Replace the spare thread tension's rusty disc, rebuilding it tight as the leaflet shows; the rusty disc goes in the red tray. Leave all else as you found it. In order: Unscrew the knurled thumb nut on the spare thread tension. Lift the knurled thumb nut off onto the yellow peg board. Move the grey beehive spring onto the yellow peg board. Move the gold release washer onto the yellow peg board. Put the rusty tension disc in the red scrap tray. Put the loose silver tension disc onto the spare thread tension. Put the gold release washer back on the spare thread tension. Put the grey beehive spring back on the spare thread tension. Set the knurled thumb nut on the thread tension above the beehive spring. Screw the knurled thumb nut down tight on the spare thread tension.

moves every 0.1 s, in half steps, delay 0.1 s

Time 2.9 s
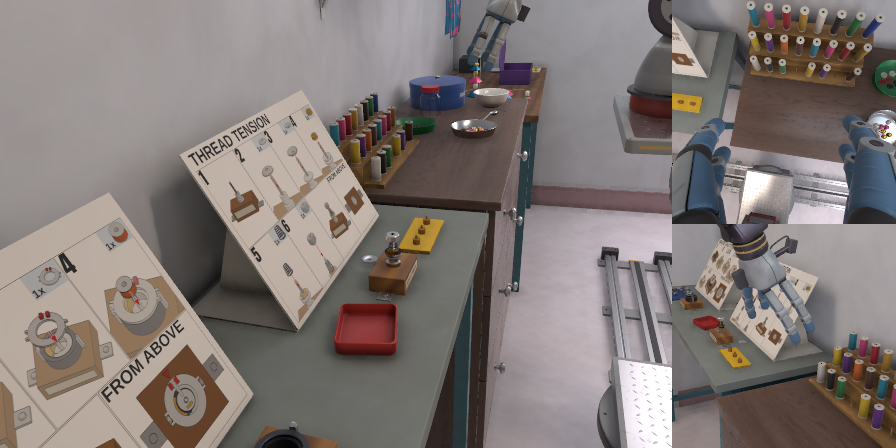C524 R577552582459591506518501598126t518426647i518574647m482574647r482426647e646421541

hold
B500499506
B500496520
B500492538
B500489552
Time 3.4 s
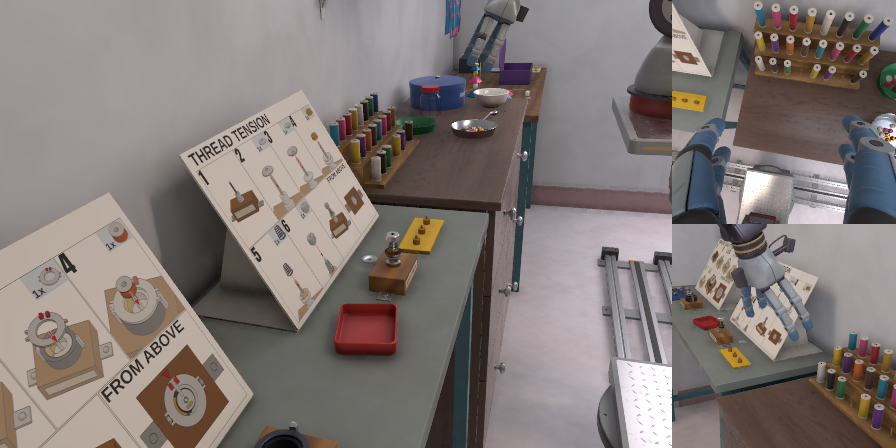C524 R573552576458591504512501599126t518426647i518574647m482574647r482426647e645421539

B499488560
B499488560
B499490552
B498493538
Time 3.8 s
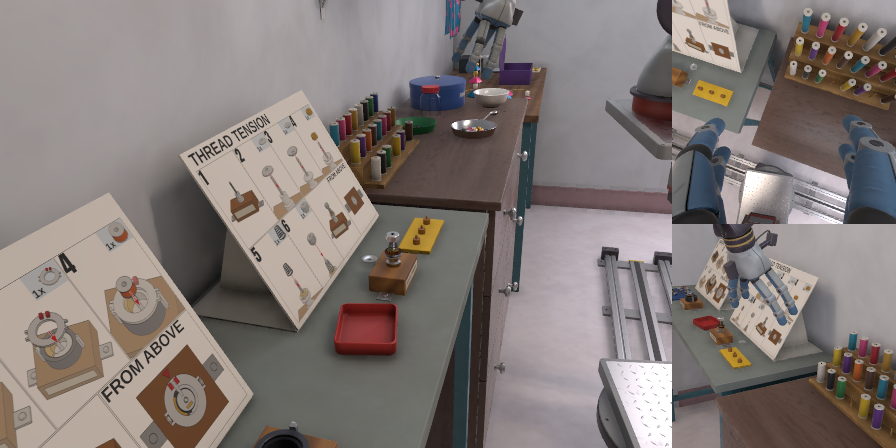C524 R566553557458591497495501600126t518426647i518574647m482574647r482426647e643421533

B499496519
hold
hold
hold
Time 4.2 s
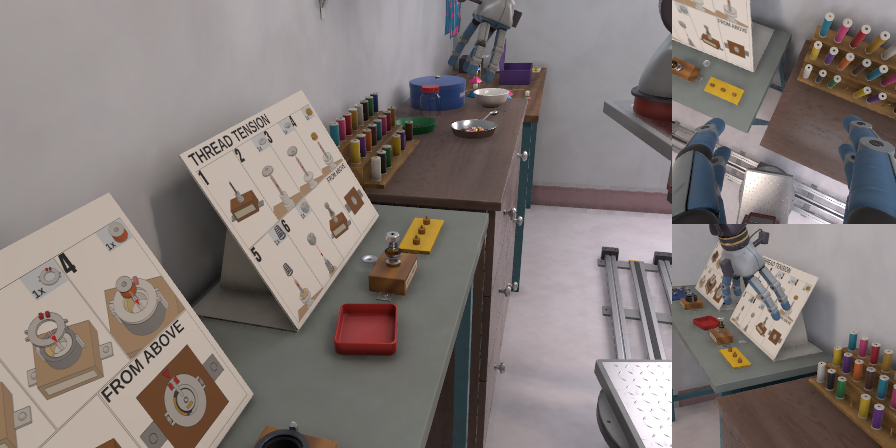C524 R566552553458591495492501600126t518426647i518574647m482574647r482426647e643421532

hold
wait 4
Re509506494
R500498500e514512490
Re517514487
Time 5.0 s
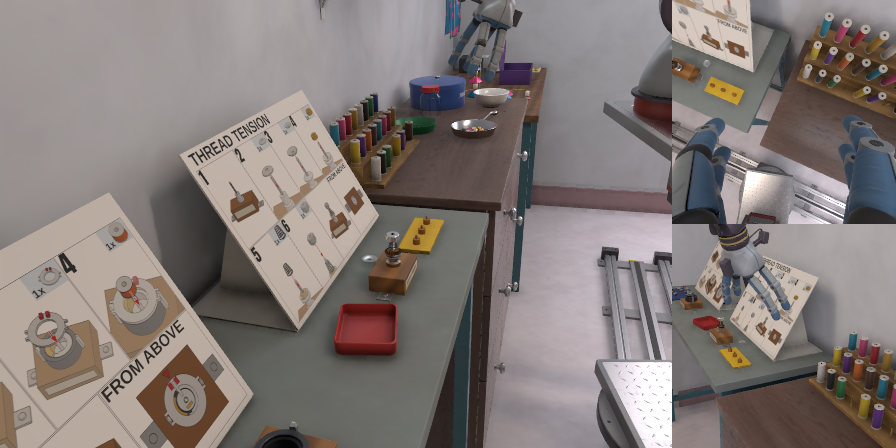C524 R565552553458591495492501600126t518426647i518574647m482574647r482426647e644422531

Re517514487
Re517518485
Re519520484
Re522524480
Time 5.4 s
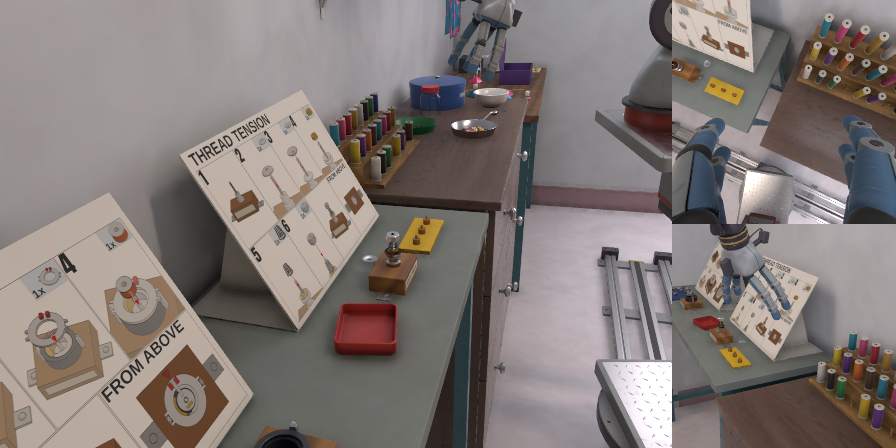C524 R566552553458591495492501600126t518426647i518574647m482574647r482426647e648426527

Re523528479
R500498500e526532476
Re528536475
Re527540472
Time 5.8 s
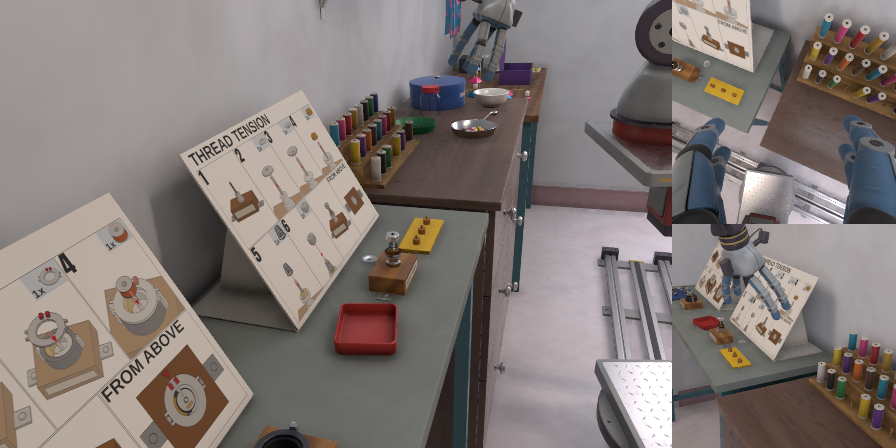C524 R566552553458591495492501600126t518426647i518574647m482574647r482426647e653433522

Re527544472
Re525548471
Re524550473
Re521550473
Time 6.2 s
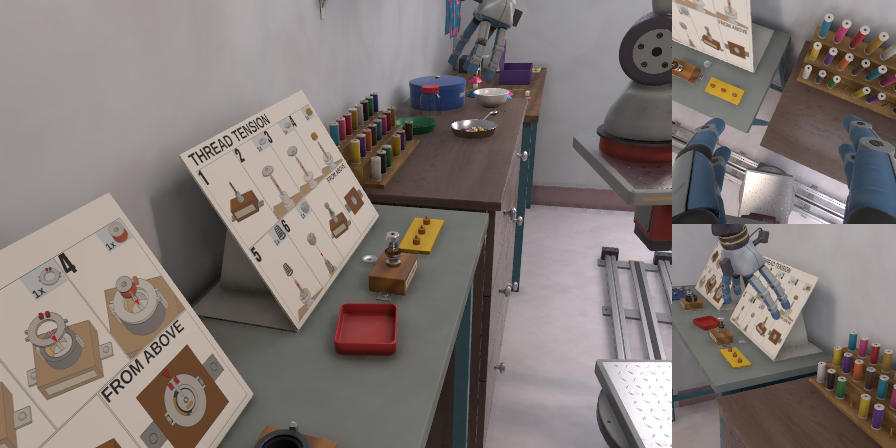C524 R566552553458591495492501600126t518426647i518574647m482574647r482426647e659443516

R498500499e519550474
Re516552475
Re516554475
Re514554473
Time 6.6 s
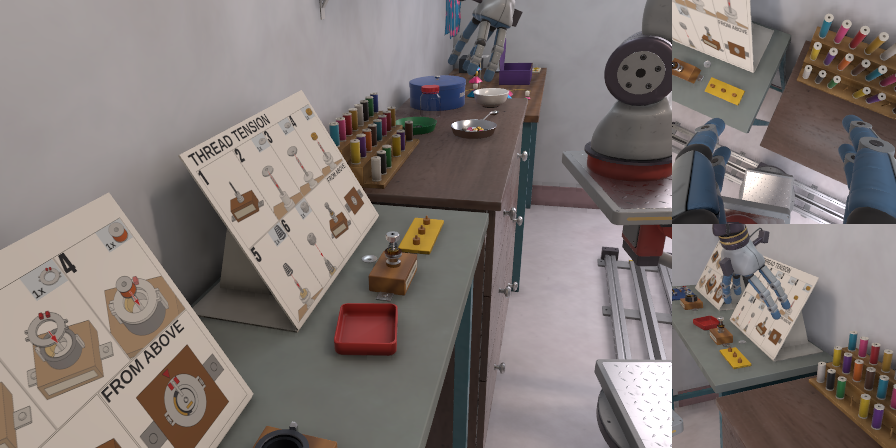C524 R565552553458591496492501600126t518426647i518574647m482574647r482426647e663454511

Re512554477
Re509552478
Re507552481
Re505552480
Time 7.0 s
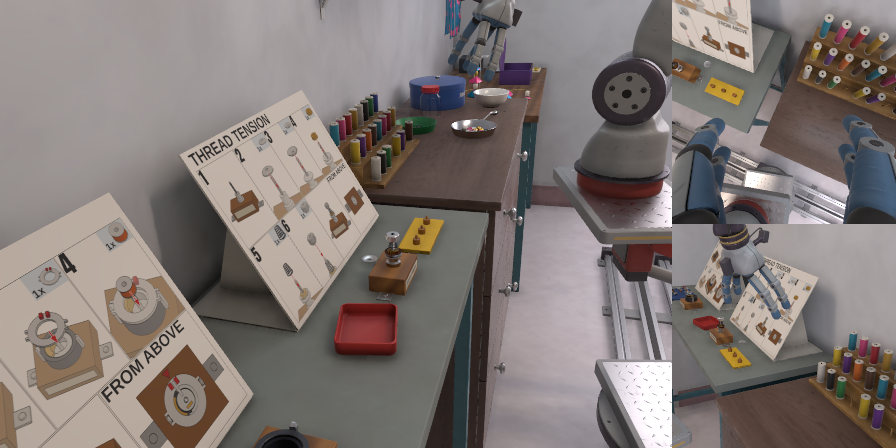C524 R566552553458591496492501600126t518426647i518574647m482574647r482426647e665466506

Re504552482
Re503550483
R499500502e500548486
Re499548487
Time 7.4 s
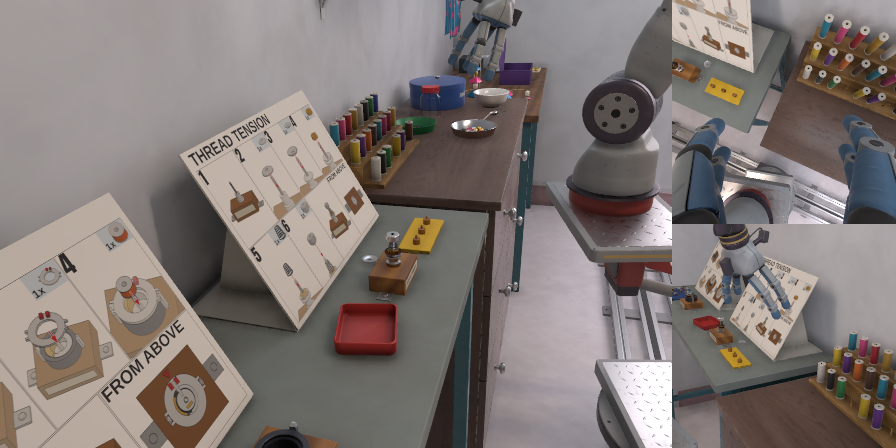C524 R566552553458591496492501600126t518426647i518574647m482574647r482426647e666477502

Re499548487
Re499548490
Re499546490
Re496544491
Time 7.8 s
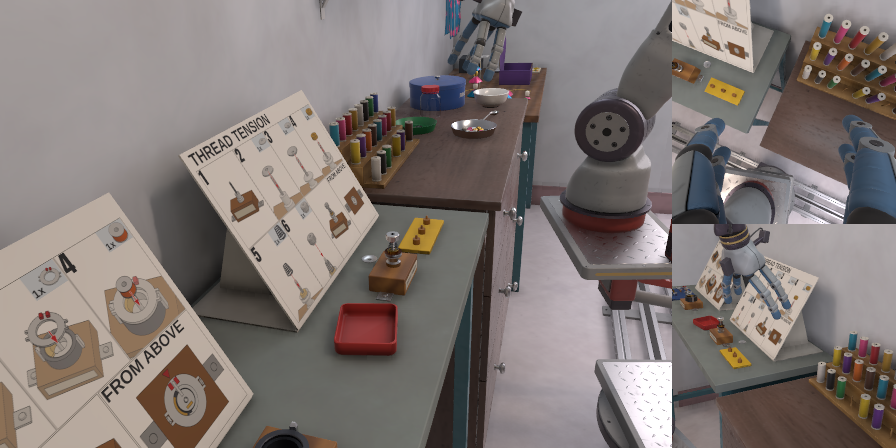C524 R566552553458591496492501600126t518426647i518574647m482574647r482426647e666487499

Re497538493
Re496532495
Re497526498
R498502499e497522498
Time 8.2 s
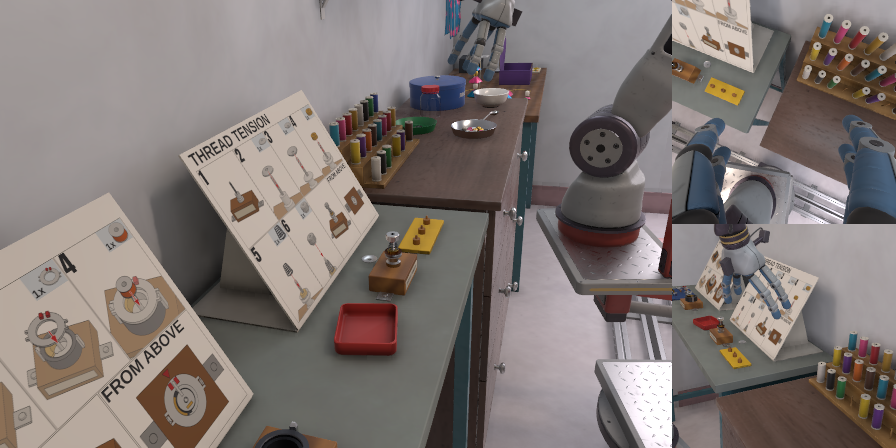C524 R566552553458591496492501600126t518426647i518574647m482574647r482426647e666495498

Re497520498
hold
Re497512498
hold
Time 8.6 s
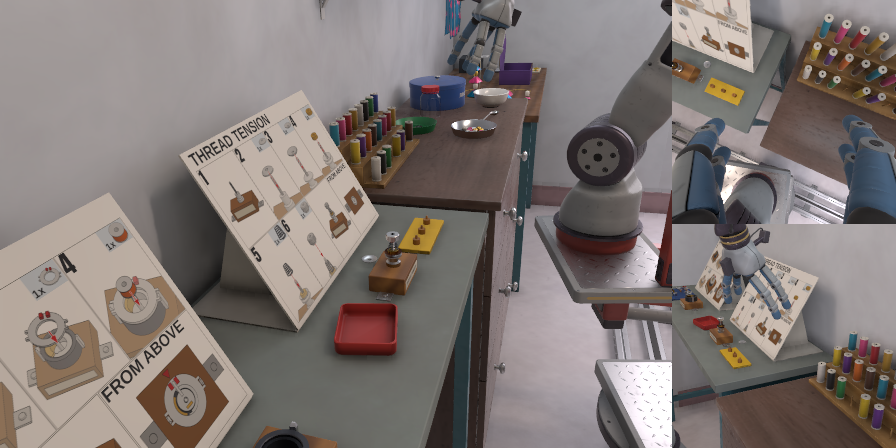C524 R566552553458591496492501600126t518426647i518574647m482574647r482426647e665498498

hold
hold
hold
hold
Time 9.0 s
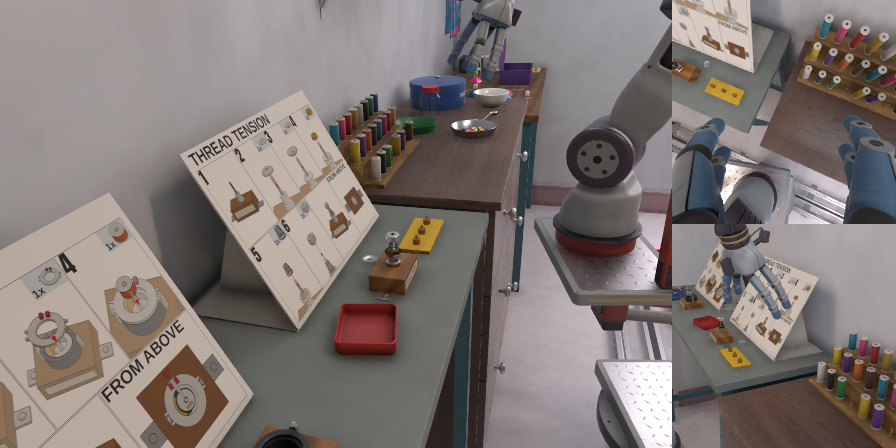C524 R566552553459591496492501600126t518426647i518574647m482574647r482426647e665498498

E497497
E479479
E451450
E423422
E411410
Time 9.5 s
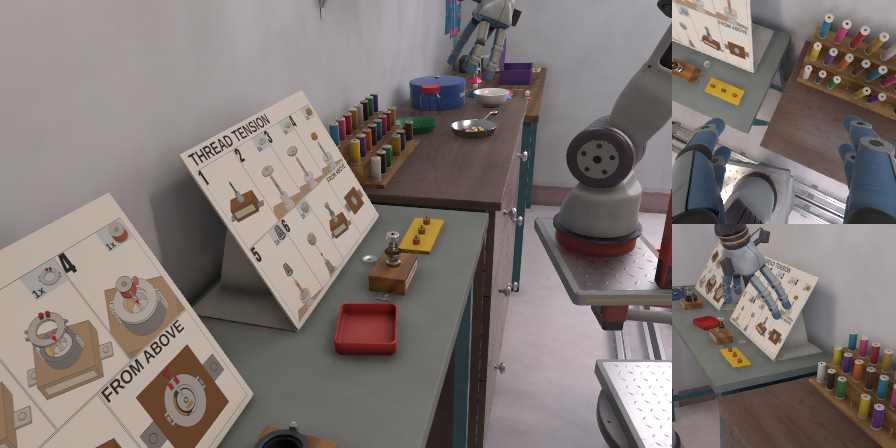C524 R566552553459591496492501600126t518426647i518574647m482574647r482426647e665498498

E422420
E450448
hold
hold
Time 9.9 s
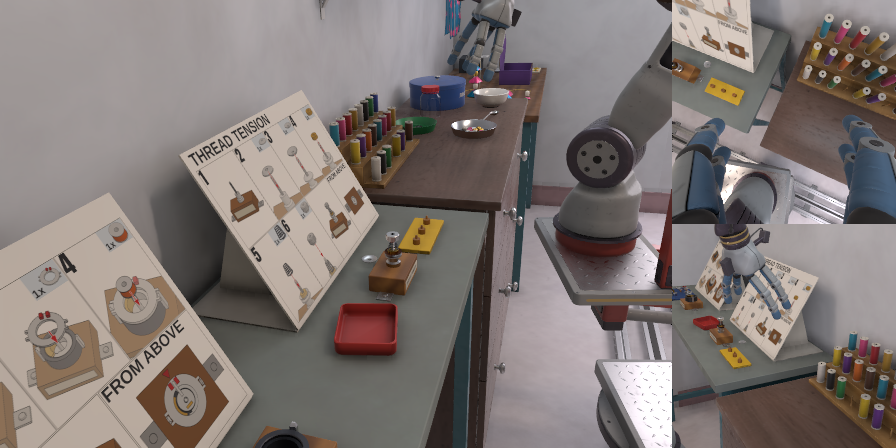C524 R566552553459591496492501600126t518426647i518574647m482574647r482426647e665498498

hold
hold
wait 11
R493504495498500500500t500502500i500498500m500498500r500502500
R481508490496500498500t500505500i500495500m500495500r500505500
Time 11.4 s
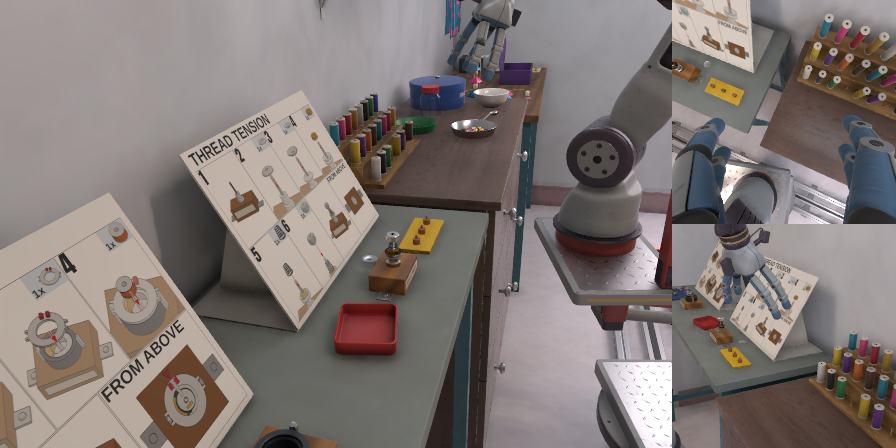C524 R565553553459591495492502600126t518427647i518573647m482573647r482427647e665498499

R464514478495500495500t500509500i500492500m500492500r500508500
R450520466495500493500t500510500i500490500m500490500r500510500
R439526451493500491500t500510500i500490500m500490500r500510500
R435532438493500489500t500507500i500489500m500489500r500511500
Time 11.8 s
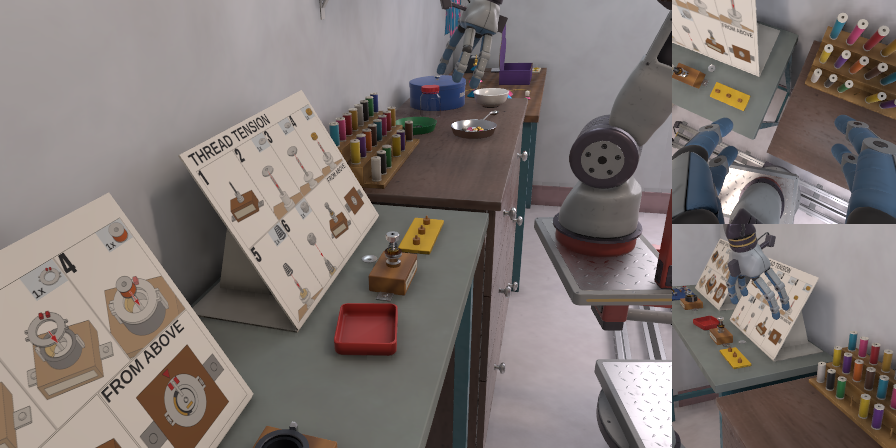C524 R555557545463593491492506600107t518439647i518562647m482562647r482438647e662495510

R436534430495500489500t500505500i500489500m500489500r500511500
R441532422495500491500t500505500i500489500m500489500r500511500
R447532417495498491500t500506500i500489500m500489500r500511500
R452534416497498494500t500507500i500489496m500489496r500511496
